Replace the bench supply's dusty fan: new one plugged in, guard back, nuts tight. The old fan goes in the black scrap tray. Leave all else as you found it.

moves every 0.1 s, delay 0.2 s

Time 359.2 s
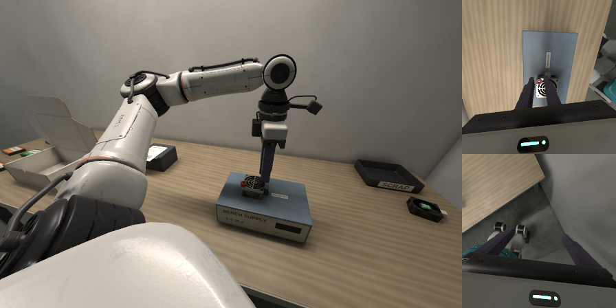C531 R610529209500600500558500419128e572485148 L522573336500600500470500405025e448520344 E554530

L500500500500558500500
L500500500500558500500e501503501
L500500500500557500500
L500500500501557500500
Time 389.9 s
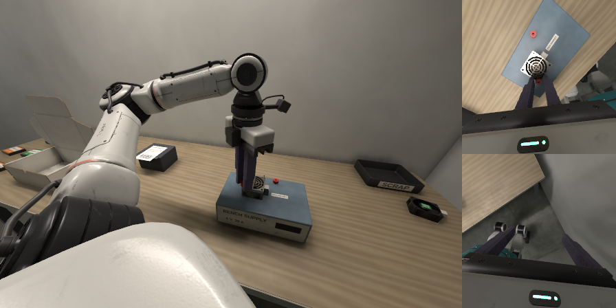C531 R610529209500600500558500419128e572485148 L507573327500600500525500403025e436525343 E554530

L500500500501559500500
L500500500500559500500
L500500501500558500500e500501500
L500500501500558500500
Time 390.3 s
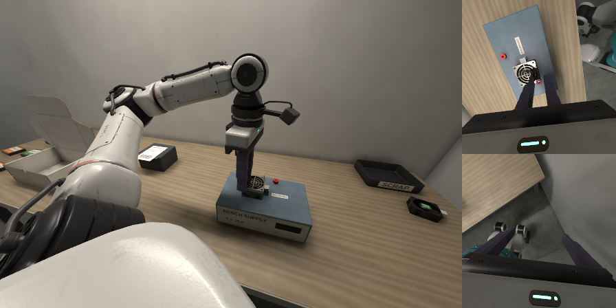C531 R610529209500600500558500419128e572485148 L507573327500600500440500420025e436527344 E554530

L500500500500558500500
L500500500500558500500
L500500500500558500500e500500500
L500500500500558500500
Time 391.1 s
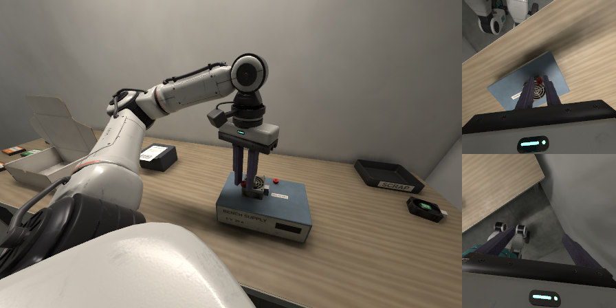C531 R610529209500600500558500419128e572485148 L507573327500600500435500576025e437529344 E554530

L500500500500554500500e499500500
L500500500500534500500
hold
hold
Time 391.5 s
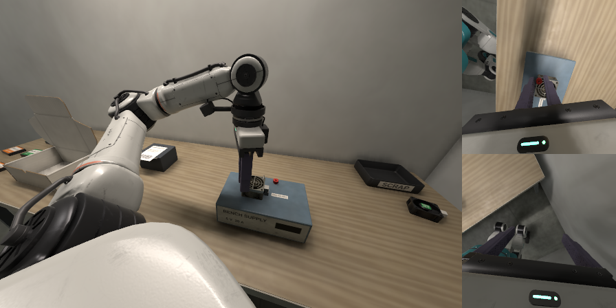C531 R610529209500600500558500419128e572485148 L507573327500600500503500600025e437529344 E554530

L500500500500500500500
hold
L500500500500500500475
hold
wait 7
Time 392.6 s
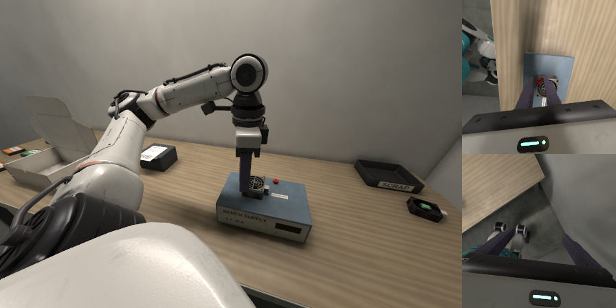C531 R610529209500600500558500419128e572485148 L507573327500600500504500600017e437529344 E554530

hold
L500500500500496500500
L500500500500477500500
L500500500499457500500
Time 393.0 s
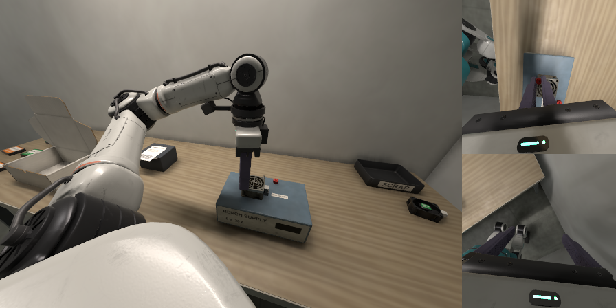C531 R610529209500600500558500419128e572485148 L507573327500600500502500600014e437529344 E554530

L500500499499448500500
L500500499500446500500e498497499
L500500499500446500500
L500500499500446500500
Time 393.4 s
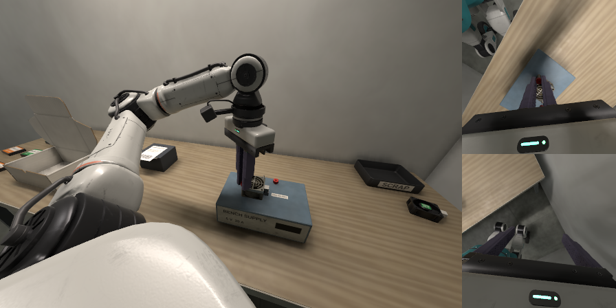C531 R610529209500600500558500419128e572485148 L507573327500600500434500575014e437528344 E554530

L500500499500447500500e499497499
L500500499500447500500
L500500499500446500500
L501500499500446500500e499496499
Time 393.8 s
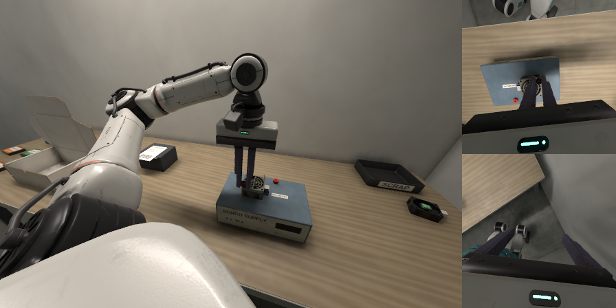C531 R610529209500600500558500419128e572485148 L506573327500600500400500503014e436528344 E554530

L501500499500446500500
L501500499500446500500
L501500499500446500500
L501500499500447499500e498496498
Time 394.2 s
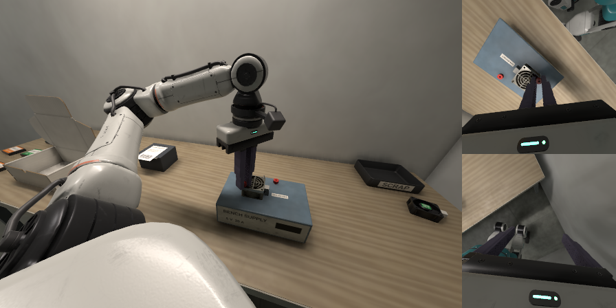C531 R610529209500600500558500419128e572485148 L506573327500600500431500428014e436527343 E554530

L501500499500447499500
L501500499500446499500
L502500499500446500500
L502500500500446500500e499496499
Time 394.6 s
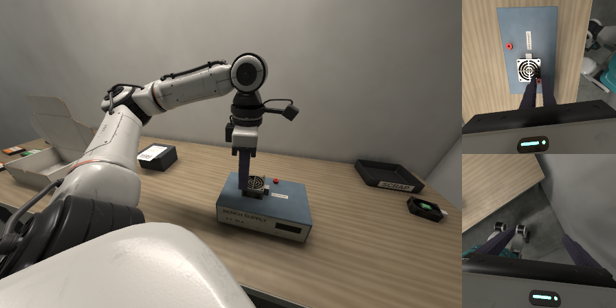C531 R610529209500600500558500419128e572485148 L506573327499600500506500400014e436525343 E554530

L502500500500446499500
L501500500500446499500
L501500500500446499500e498496498
L501500500500446499500
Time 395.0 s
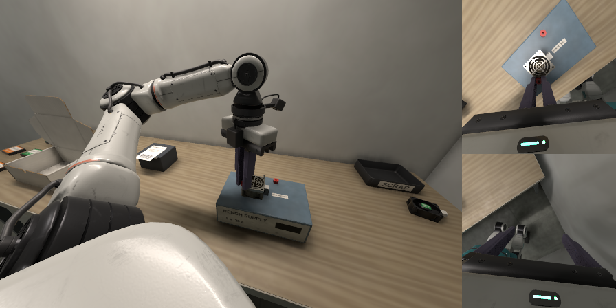C531 R610529209500600500558500419128e572485148 L506573327499600500578500437014e436524343 E554530

L501500500500447500500
L501500500500447500500
L501500500500446500500e498495498
L501500500500446500500
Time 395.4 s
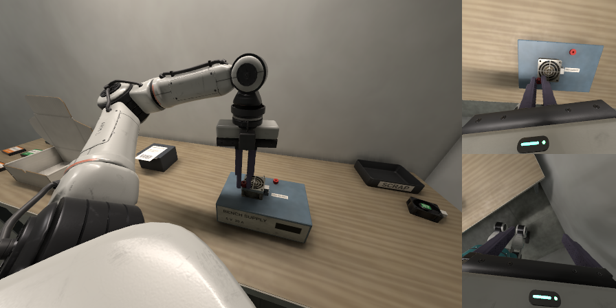C531 R610529209500600500558500419128e572485148 L506573327500600500599500514014e435523342 E554530

L500500500500446500500
L500500500500450500500
L500500500500469500500
hold
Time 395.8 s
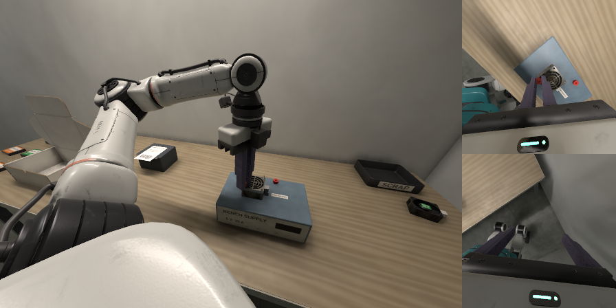C531 R610529209500600500558500419128e572485148 L506573327500600500558500581014e434522342 E554530

hold
L500500500500500500500
hold
L500500500500500500511
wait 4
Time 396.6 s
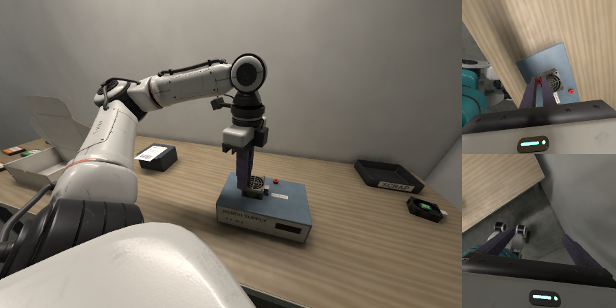C531 R610529209500600500558500419128e572485148 L507573327500600500550500586014e434522342 E554530

hold
L500500500500504500500
L500500500500525500500e500498499
L500500500500546500500
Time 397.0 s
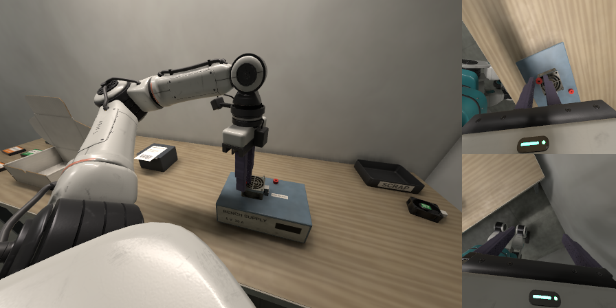C531 R610529209500600500558500419128e572485148 L507573327500600500551500586025e434522342 E554530

L500500500500556500500
L500500500500558500500
L500500500500558500500e501502501
L500500500500558500500
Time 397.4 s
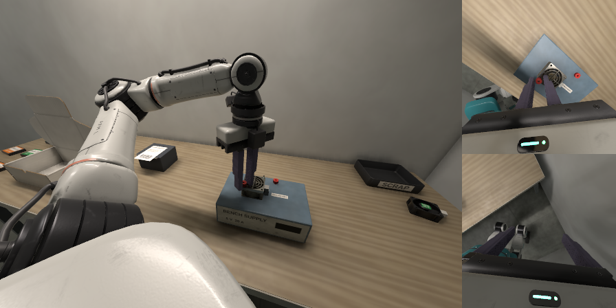C531 R610529209500600500558500419128e572485148 L507573327500600500594500533025e435523342 E554530

L500500500500558500500
L500500500500558500500e501502501
L500500500500558500500
L500500500501558500500
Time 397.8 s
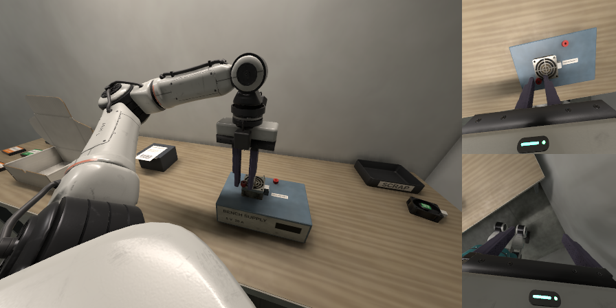C531 R610529209500600500558500419128e572485148 L507573327500600500585500447025e435524342 E554530

L500500500500557500500e500500500
L500500500500557500500
L500500500500558500500
L500500500500558500500
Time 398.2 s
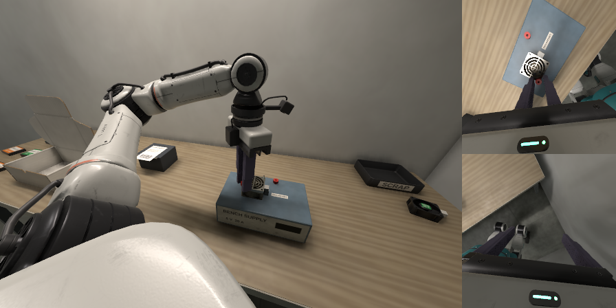C531 R610529209500600500558500419128e572485148 L507573327500600500513500401025e436525343 E554530

L500500501500558500500e500502501
L500500500501558500500
L500500500500558500500
L500500500500558500500
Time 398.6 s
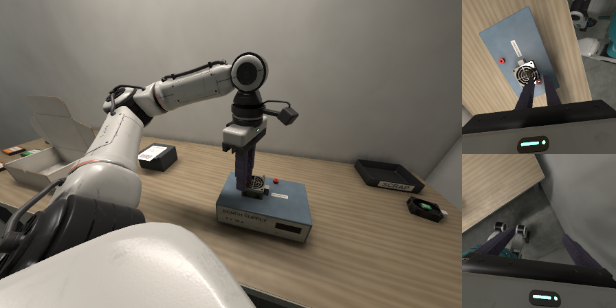C531 R610529209500600500558500419128e572485148 L507573327500600500431500428025e436526343 E554530

L500500500500557500500e499501500
L500500500500557500500
L500500500500558500500
L500500500500558500500e499502501
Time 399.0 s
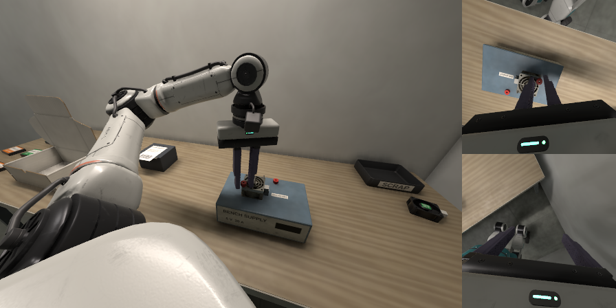C531 R610529209500600500558500419128e572485148 L507573327500600500400500508025e437527344 E554530

L500500500500558500500
L500500500500558500500
L500501500500558500500
L500500500500554500500e499501500
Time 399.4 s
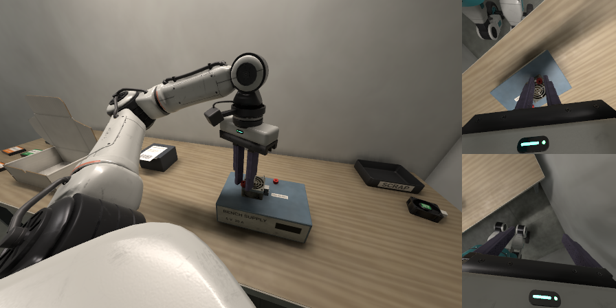C531 R610529209500600500558500419128e572485148 L507573327500600500444500583025e437529344 E554530

L500500500500533500500
L500500500500511500500
L500500500
hold
